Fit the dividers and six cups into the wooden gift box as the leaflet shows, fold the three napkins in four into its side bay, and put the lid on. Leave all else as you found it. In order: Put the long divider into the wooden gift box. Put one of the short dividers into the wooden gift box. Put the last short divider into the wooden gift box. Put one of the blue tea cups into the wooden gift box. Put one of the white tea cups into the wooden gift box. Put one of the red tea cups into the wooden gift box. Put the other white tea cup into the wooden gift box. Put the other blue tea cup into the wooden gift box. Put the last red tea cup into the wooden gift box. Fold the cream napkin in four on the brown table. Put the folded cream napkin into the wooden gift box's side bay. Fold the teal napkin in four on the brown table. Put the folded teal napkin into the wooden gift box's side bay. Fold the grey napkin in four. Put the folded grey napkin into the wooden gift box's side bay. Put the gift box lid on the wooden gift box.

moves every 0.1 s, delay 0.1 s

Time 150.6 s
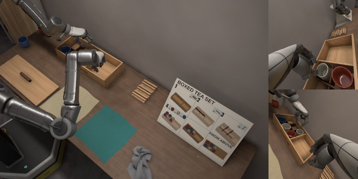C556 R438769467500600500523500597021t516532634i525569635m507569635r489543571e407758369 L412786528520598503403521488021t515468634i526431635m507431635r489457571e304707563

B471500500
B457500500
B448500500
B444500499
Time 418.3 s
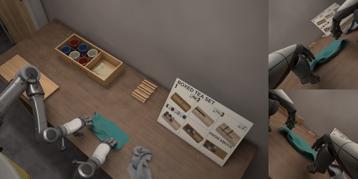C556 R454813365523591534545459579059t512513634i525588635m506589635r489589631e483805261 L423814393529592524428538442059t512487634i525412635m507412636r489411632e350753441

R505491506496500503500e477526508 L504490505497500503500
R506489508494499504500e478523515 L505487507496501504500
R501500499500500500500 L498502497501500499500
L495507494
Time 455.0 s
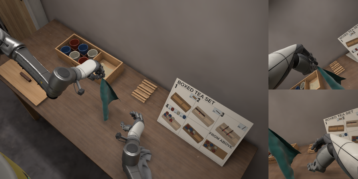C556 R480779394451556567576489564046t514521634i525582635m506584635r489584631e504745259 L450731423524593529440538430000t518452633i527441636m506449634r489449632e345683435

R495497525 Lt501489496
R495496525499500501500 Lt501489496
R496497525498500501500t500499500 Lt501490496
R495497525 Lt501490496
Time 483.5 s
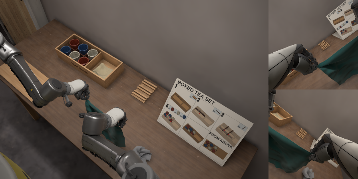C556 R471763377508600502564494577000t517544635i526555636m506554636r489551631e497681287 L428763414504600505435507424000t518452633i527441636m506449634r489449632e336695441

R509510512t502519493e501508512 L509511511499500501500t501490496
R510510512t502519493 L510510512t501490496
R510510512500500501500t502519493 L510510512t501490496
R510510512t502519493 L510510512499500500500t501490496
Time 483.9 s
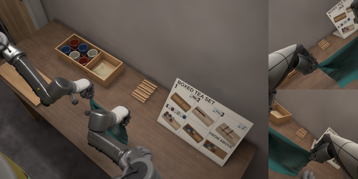C556 R476769384507600500564496577000t517544635i526555636m506554636r489551631e497685291 L433769420503600504435505424000t518452633i527441636m506449634r489449632e338699442

R510510512499501501500t502519493 L510510512t501490496
R510511512t502519493 L509511512499500500500t501490496e507507500
R509511511t502519493 L509511512t501490496
R509511511500499500500t502519493 L509511511500500500500t501490496
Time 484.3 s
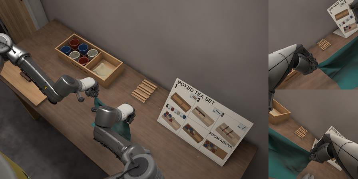C556 R480774389506600499565497576000t517544635i526555636m506554636r489551631e498688295 L438774425502600502435503424000t518452633i527441636m506449634r489449632e340702442

R509512511t502519493 L509512511t501490496
R509512510500500501500t502519493 L509513511499500501500t501490496
R509512510499501501500t502519493e499508512 L509513511t501490496
R509513510t502519493e498506513 L509512511499499500500t501490496
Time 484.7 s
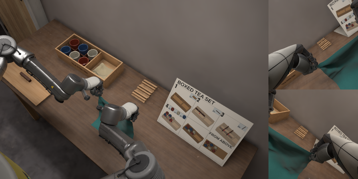C556 R484780393504600497565499576000t517544635i526555636m506554636r489551631e498692299 L442779430500600501435501424000t518452633i527441636m506449634r489449632e343706442

R508512511500500500500t502519493e499509512 L508512510t501490496
R508512511t502519493 L508512510500500500500t501490496
R509512511500500501500t502519493 L509512511t501490496
R510513510499500501500t502519493 L509513511499500500500t501490496
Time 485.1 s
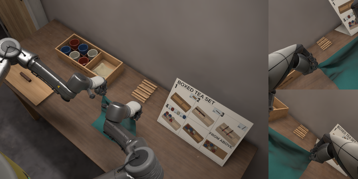C556 R488785398503600496565501576000t517544635i526555636m506554636r489551631e498696304 L446785435500600500435500424000t518452633i527441636m506449634r489449632e346710442

R509513510t502519493 L508513510499500501500t501489496
R509512511500500500500t502519493 L508512511t501489496
R509512511500500500500t502519493 L509512511499500500500t501490496e510507498
R509512510499500501500t502519493 L509513510499500500500t501490496
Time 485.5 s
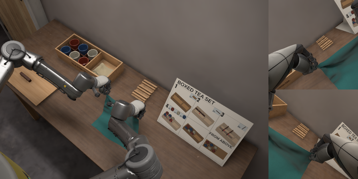C556 R493791404503600495565502576000t517544635i526555636m506554636r489551631e498701308 L450791440498600498435498424000t518452633i527441636m506449634r489449632e350713442

R508513510t502519493 L509512511t501490496
R508513510t502519493 L508513511500500500500t501490496
R509512511500500500500t502519493e496510514 L508513511499500500500t501490496
R509512510t502519493 L508511510t501490496
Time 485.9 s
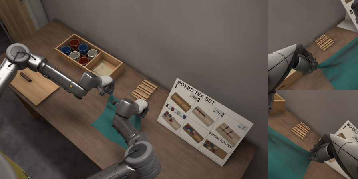C556 R497797408501600493565504576000t517544635i526555636m506554636r489551631e496705313 L454797445498600497435496424000t518452633i527441636m506449634r489449632e354718441

R508511509500500500500t502519493 L508511509500500500500t501490496
R506509507t502519493 L506510508500500501500t501490496
R504505506500500500500t502519493 L505506506t501490496
R502503503t502519493 L502502503t501490496
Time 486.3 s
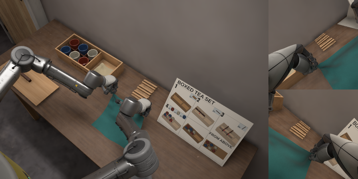C556 R500802412501600493565505576000t517544635i526555636m506554636r489551631e495708316 L457802449496600496435495424000t518452633i527441636m506449634r489449632e357721440

Rt502519493 L500500500t501490496
Rt502519493 Lt501490496
R499499499t502519493 Lt501490496
Rt502519493 Lt501490496
Rt502519493 Lt501490496
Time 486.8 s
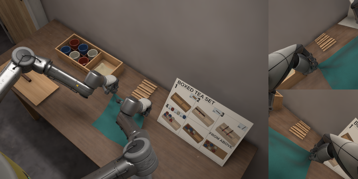C556 R500802413501600493565505576000t517544635i526555636m506554636r489551631e495709317 L458802449497600497435495424000t518452633i527441636m506449634r489449632e357721440

Rt502519493 Lt501490496
Rt502519493 Lt501490496
Rt502519493 Lt501490496
Rt502519493 Lt501490496
Rt502519493 Lt501490496
Rt502519493 Lt501490496
Rt502519493 Lt501490496
Rt502519493 Lt501490496
Rt502519493 Lt501490496
Rt502519493 Lt501490496
Rt502519493 Lt501490496
Rt502519493 Lt501490496
Rt502519493 Lt501490496
Rt502519493 Lt501490496
Rt502519493 Lt501490496
Rt502519493 Lt501490496
Rt502519493 Lt501490496
Rt502519493 Lt501490496
Rt502519493 Lt501490496
Rt502519493 Lt501490496
Rt502519493 Lt501490496
Rt502519493 Lt501490496
Rt502519493 Lt501490496
Rt502519493 Lt501490496
Rt502519493 Lt501490496
Rt502519493 Lt501490496
Rt502519493 Lt501490496
Rt502519493 Lt501490496
Rt502519493 Lt501490496
Rt502519493 Lt501490496
Rt502519493 Lt501490496
Rt502519493 Lt501490496
Rt502519493 Lt501490496
Rt502519493 Lt501490496
Rt502519493 Lt501490496
R498498497t502519494 L497498497t501490496
R495496494t502519493 L495496495t501490496
R493494491501500499500t502519493 L493494492501500499500t501490496
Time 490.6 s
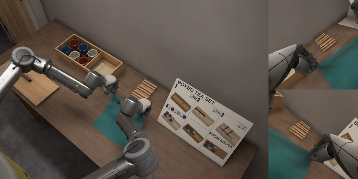C556 R499801411501600493565504576000t517544635i526555636m506554636r489551631e496708316 L457801448497600497435496424000t518452633i527441636m506449634r489449632e356721440

R491493489502500499500t502519493 L491493489502500498500t501490496
R489493488502500499500t502519493 L489493487t501490496
R489492487502500499500t502519493 L489493487501500499500t501490496
R489492487502500499500t502519493e502495493 L489492487502500498500t501490496e494495502
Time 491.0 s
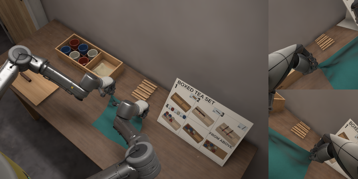C556 R495799407503600496565501576000t517544635i526555636m506554636r489551631e498707311 L453799443499600499435499424000t518452633i527441636m506449634r489449632e352720441

R489493487501500498500t502519493 L489492486502500498500t501490496
R488493487501500498500t502519493 L488493487502500499500t501490496
R489494487502500499500t502519493 L488495487501500499500t501490496
R489496486502500499500t502519493 L489496486501500499500t501490496
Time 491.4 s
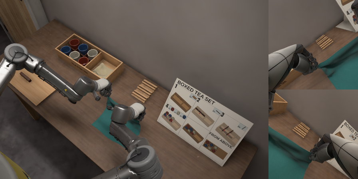C556 R491796402506600499565497576000t517544635i526555636m506554636r489551631e499705307 L448796438502600502435503424000t518452633i527441636m506449634r489449632e348718442

R489497486501500499500t502519493 L489497486502500499500t501490496
R489499486501499499500t502519493 L488499486502500499500t501490496
R488500486501499498500t502519493e501501497 L488501486501500499500t501490496
R488501486501500498500t502519493e502502496 L488502486501500499500t501490496
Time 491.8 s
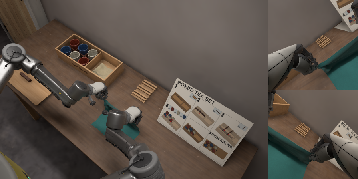C556 R486796396508600501564494577000t517544635i526555636m506554636r489551631e500706303 L444796432504600505435506424000t518452633i527441636m506449634r489449632e346719443

R488502487502500499500t502519493e502504496 L488502487502500499500t501490496
R488504486502500499500t502519493 L488503487502500499500t501490496
R489504486501500499500t502519493 L489504487502500499500t501490496e498505501
R489505487501500499500t502519493 L489505487502500499500t501490496e499506501
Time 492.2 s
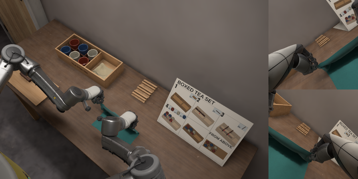C556 R482797390510599504564490576000t517544635i526555636m506554636r489551631e501708301 L439797427506599508435510424000t518452633i527441636m506449634r489449632e344721444

R489507487502500498500t502519493 L489506487501500499500t501490496e499507501
R489508488t502519493 L490508487501500498500t501490496e499510500
R490509488502500499500t502519493 L490510488502500498500t501490496e500512500
R490510488502500499500t502519493 L490511489502500499500t501490496
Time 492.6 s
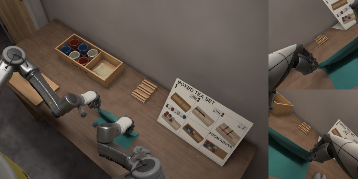C556 R477801385512599507564487576000t517544635i526555636m506554636r489551631e502712300 L435801422509599510436514424000t518452633i527441636m506449634r489449632e343725444

R491510489502500498500t502519493 L490510489502500499500t501490496
R491510490t502519493 L491509489t501490496
R492509491501500499500t502519493 L492509490501500499500t501490496
R493507492501499499500t502519493 L494507493501500499500t501490496
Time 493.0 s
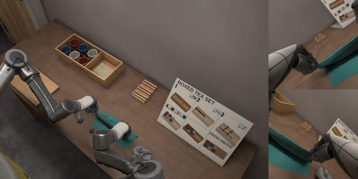C556 R474805381514599509563484576000t517544635i526555636m506554636r489551631e503717299 L431805418511599513436516425000t518452633i527441636m506449634r489449632e343730444

R495504494t502519493 L496505495501500499500t501489496
Rt502519493 L497502497t501489496
R499500499t502519493 Lt501489496
Rt502519493 Lt501490496
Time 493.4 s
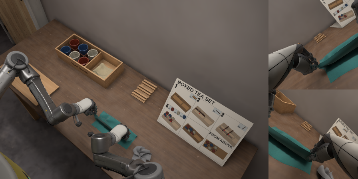C556 R473807380515598510563483576000t517544635i526555636m506554636r489551631e503719299 L430807416511598513436518425000t518452633i527441636m506449634r489449632e343732444

Rt502519493 Lt501490496
Rt502519493 Lt501490496
Rt502519493 Lt501490496
Rt502519493 Lt501490496
Rt502519493 Lt501490496
Rt502519493 Lt501490496
Rt502519493 Lt501490496
Rt502519493 Lt501490496
Rt502519493 Lt501490496
Rt502519493 Lt501490496
Rt502519493 Lt501490496
Rt502519493 Lt501490496
Rt502519493 Lt501490496
Rt502519493 Lt501490496
Rt502519493 Lt501490496
Rt502519493 Lt501490496
Rt502519493 Lt501490496
Rt502519493 Lt501490496
Rt502519493 Lt501490496
Rt502519493 Lt501490496
Rt502519493 Lt501490496
Rt502519493 Lt501490496
Rt502519493 Lt501490496
Rt502519493 Lt501490496
Rt502519493 Lt501490496
Rt502519493 Lt501490496
Rt502519493 Lt501490496
Rt502519493 Lt501490496
Rt502519493 Lt501490496
Rt502519493 Lt501490496
Rt502519493 Lt501490496
Rt502519493 Lt501490496
Rt502519493 Lt501490496
Rt502519493 Lt501490496
Rt502519493 Lt501490496
R500499500t502519493 L500499500t501489496
R502498503t502519493 L502497502t501489496
R505497506t502519493e499495503 L504496505499500501500t501490496
R508495509499500501500t502519493e498491504 L507494508t501490496
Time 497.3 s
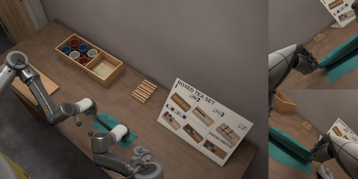C556 R474806381515598510563483576000t517544635i526555636m506554636r489551631e503718299 L431806418511599513436517425000t518452633i527441636m506449634r489449632e343731444

R510494512498501502500t502519493 L509493511498500502500t501490496
R512493514498501502500t502519493 L510492512498500502500t501490496e503486500
R512493514498500502500t502519493 L511490513498500501500t501490496
R512492515498500502500t502519493 L511490513498500502500t501490496
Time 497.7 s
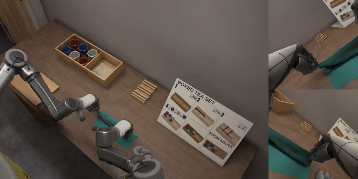C556 R478804386512599507564487576000t517544635i526555636m506554636r489551631e502714301 L435804422508599510436513424000t518452633i527441636m506449634r489449632e344726444

R512493515498500502500t502519493 L512490513498500502500t501489496
R513493515498500501500t502519493e496490509 L511491513498500501500t501489496
R513493515498500501500t502519493 L511492513497500501500t501490496
R512495515498500502500t502519493 L511493514498500502500t501490496
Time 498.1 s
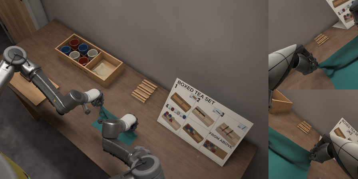C556 R485801394509600503564492576000t517544635i526555636m506554636r489551631e501710304 L441799429505600506436508424000t518452633i527441636m506449634r489449632e345722443

R512497515498500502500t502519493 L511495514498500502500t501490496
R513498514498500501500t502519493 L512497513498500501500t501489496e508494498
R512500514498500501500t502519493 L512500513498500501500t501489496
R511502513499500501500t502519493 L511502514499500501500t501489496
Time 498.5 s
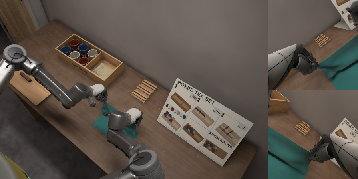C556 R490801400507600499564496576000t517544635i526555636m506554636r489551631e499708307 L446799434503600503435504424000t518452633i527441636m506449634r489449632e348719443

R511503513499500501500t502519493 L510504514499500501500t501490496
R512503514499501501500t502519493e494502514 L511505514498500501500t501490496
R511504514499500501500t502519493 L512505514498500501500t501490496
R511504514498500501500t502519493 L511505514499500501500t501489496
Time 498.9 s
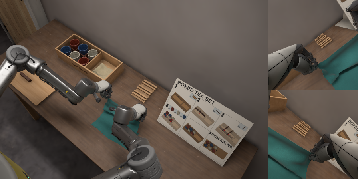C556 R495803406504600497565500576000t517544635i526555636m506554636r489551631e497709312 L451801440500600500435500424000t518452633i527441636m506449634r489449632e352721442

R511504513498500501500t502519493 L511506513499500501500t501489496
R510506512499500501500t502519493 L510508512499500501500t501489496
R509509511500500501500t502519493 L509509510499500501500t501490496
R507511509t502519494 L507512508t501490496e512509496
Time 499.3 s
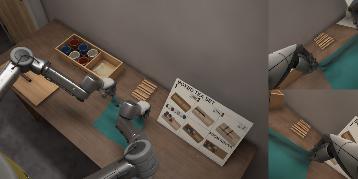C556 R501807412502600494565503576000t517544635i526555636m506554636r489551631e495712317 L456805447497600497435496424000t518452633i527441636m506449634r489449632e356723440

R505512505t502519494 L504513506t501490496e510510497
R501511501t502519493 L501512501501500499500t501490496e506512498
R498508497501500498500t502519493 L497509497502500498500t501489496e501511500
R494505492503500497500t502518493e502507497 L492506491503500497500t501489496e496508501
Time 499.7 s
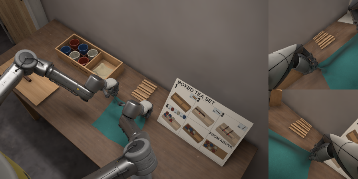C556 R502811414502600494565503576000t517545636i526555636m506555637r489551631e495716319 L458810448498600498435497424000t518452633i527441636m506449634r489449632e358727440

R492502489504500497500t502518493 L489502486503500497500t501490496
R490499487504500497500t502519493 L488500484504500497500t501490496
R489501486504500497500t502519494 L487502483504500497500t501490496
R490501486503500498500t502519494 L487501483503500497500t501490496
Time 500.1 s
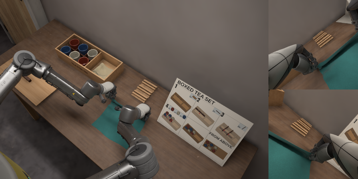C556 R498812409508600501565495576000t517544636i526555636m506554636r489551631e498718314 L453812442503600504435505424000t518452633i527441636m506449634r489449632e353729441

R489501485503499498500t502519493 L487500483502500498500t501490496
R488500484503499498500t502519493 L487500483502499498500t501490496
R488500484502499498500t502518493 L487500483502499498500t501490496e496503501
R488499484502499499500t502519493e503501492 L487500483502499499500t501490496
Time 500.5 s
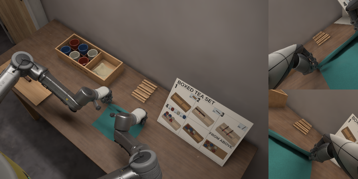C556 R494813403510599504564490577000t517544636i526555636m506555636r489551631e500721308 L448812436507599507436510424000t518452633i527441636m506449634r489449632e349731442

R489500484502499499500t502519493 L488499484502499499500t501490496
R488500484502498498500t502519493 L488499484502499499500t501490496
R488499484t502519493 L487500483502499499500t501490496
R488500484501499499500t502519493 L487501482502499499500t501490496
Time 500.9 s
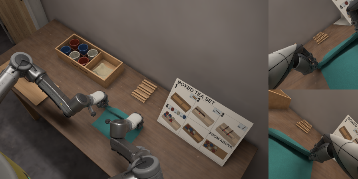C556 R489813397513599508562486578000t517544636i526555636m506554636r489551631e502721303 L443812429509599511438514423000t518452633i527441636m506449634r489449632e348734442

R488500485502499498500t502519493 L487500483502499498500t501490496e500505499
R489500485502499498500t502519493 L488500483502499498500t501490496
R489500484502499499500t502519493 L488500483502499499500t501490496
R489500485502499499500t502519493e503503494 L488501484502499499500t501490496
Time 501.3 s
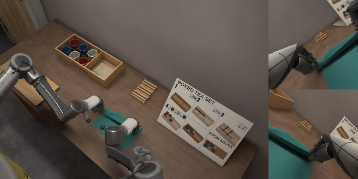C556 R485813391515598511560482578000t517544636i526555636m506554636r489551631e503724299 L438812422511598514439518423000t518452633i527441636m506449634r489449632e347736442

R490499487502499498500t502519493 L490500487502499499500t501490496
R492500490t502519493 L492500490t501490496
R495501493500499500500t502519493 L494500493501500500500t501490496
R497500497t502519493 Lt501490496
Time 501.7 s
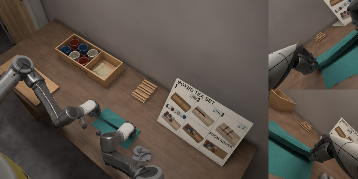C556 R481813386517598513559479578000t517544636i526555636m506554636r489551631e504725297 L434812417513598516440521422000t518452633i527441636m506449634r489449632e347739442

R499499499500500500500t502519493 Lt501490496
Rt502519493 Lt501490496
Rt502519493 L499499499t501490496
Rt502519493 Lt501490496
Rt502519493 Lt501490496
Rt502519493 Lt501490496
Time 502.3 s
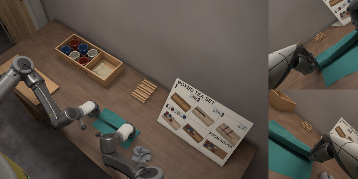C556 R481813385517598513559479578000t517544636i526555636m506554636r489551631e504725297 L434812416512598517440521423000t518452633i527441636m506449634r489449632e347739442

Rt502519493 Lt501490496
Rt502519493 Lt501490496
Rt502519493 Lt501490496
Rt502519493 Lt501490496
R499499499t502519493 Lt501490496
Rt502519493 Lt501490496
Rt502519493 Lt501490496
Rt502519493 Lt501490496
Rt502519493 Lt501490496
Rt502519493 Lt501490496
Rt502519493 Lt501490496
Rt502519493 Lt501490496
Rt502519493 Lt501490496
Rt502519493 Lt501490496
Rt502519493 Lt501490496
Rt502519493 Lt501490496
Rt502519493 Lt501490496
Rt502519493 Lt501490496
Rt502519493 Lt501490496
Rt502519493 Lt501490496
Rt502519493 Lt501490496
Rt502519493 Lt501490496
Rt502519493 Lt501490496
Rt502519493 Lt501490496
Rt502519493 Lt501490496
Rt502519493 Lt501490496
Rt502519493 Lt501490496
Rt502519493 Lt501490496
Rt502519493 Lt501490496
Rt502519493 Lt501490496
Rt502519493 Lt501490496
R498499499t502519493 L499500499t501490496
R498500497501500499500t502519493 L498501497500499499500t501490496
R497502495501499499500t502519493 L496502495501499499500t501490496
R496503493502499499500t502519493 L495502493t501490496
R496503492502499499500t502519493 L495503491501500499500t501490496e504504498
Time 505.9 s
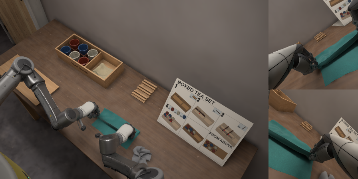C556 R480814384518597515558477578000t517544636i526555636m506554636r489551631e504726296 L432813415513598518441522422000t518452633i527441636m506449634r489449632e348741441

R495504492502499498500t502519493 L494504490501499499500t501490496i496512496
R495504492502499498500t502519493 L493505490501499499500t501490496
R495504491502499498500t502519493 L493505491t501490496
R495504491502500498500t502519493e501505497 L493505490501500500500t501490496
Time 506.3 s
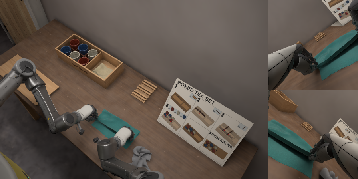C556 R478816381520596518556474579000t517544636i525555636m506554636r489551631e505730293 L430815411514597519442524422000t518452633i526441637m506449634r489449632e349744440

R494504491502500499500t502519493 L494505490t501490496
R494504491502500499500t502519493 L494505491t501490496
R495504492502500499500t502519493 L494504492t501490496
R496503493t502519493 L495503493t501490496e503503498
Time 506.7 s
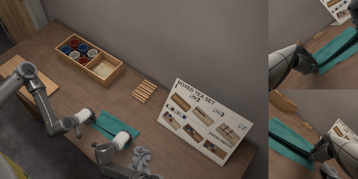C556 R476818377522595521555470578000t517544636i525555636m506554636r489551631e505733292 L428818407514597520442524422000t518452633i526441637m506449634r489449632e349747439

R497502495501500499500t502519493 L496502494t501490496e503501499
R498501497t502516494i498491497m500495497r500501500 L497501496t500492497i498510496m500500499r500499500
R498499498t501509496i499496498m500498498r500503500 L498500498t500497499i498507497m501498500r500497500
R498497499t500503499i499502500m500501499r500505500 Lt499505501i499500498m501493501r500492500
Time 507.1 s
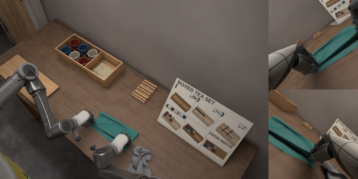C556 R475819376522595522555469577000t517544635i526554636m506554636r489552631e505734291 L427818406514597520442524422000t518452633i526441637m506448634r489448632e350748439

Rt500500499i499505500m500503499r500506500 L499499499t499508502i499498499m501492502r500494500
R499498499t500502499i500504500r500504500 L499498499i499500499m500491502r500494500
R499498499t500502499i500505499m500502500 L499497499t499507501i500498499m500493501r500496500
R499497499t500502498i500506498m500502500r500502500 Lt499504500i500498500r500495500
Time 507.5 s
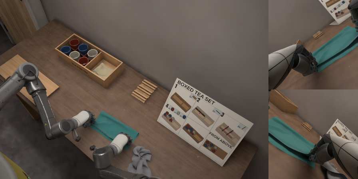C556 R475818375522595522555469577000t517541635i525555636m506557635r489558631e505734291 L427818405514597520442524422004t517460635i525439635m507439635r489440631e350748439

Rt500500498i500509498m500502500 L498498499i500497500
R498498499t500499499m500503500r500502500 L498498499i500497501m500499500r500497500
R498498499t499496500i500502501m500503500r500503500 L499498499t500501500i500497500m500499500r500498500
R499498499t499494501i500501501m500506500r500506500 L499498499t500503500i500497500m500497500r500497500
